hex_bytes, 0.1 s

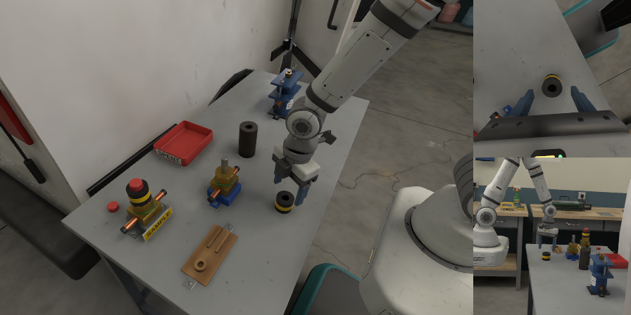R 151 514 432, 1 100 -1, 52 -1 -86, 75. Base. Camera 1387, 2 68 73, 100 -3 0

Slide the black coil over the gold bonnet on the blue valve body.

8038038108047FA7E3529800800800
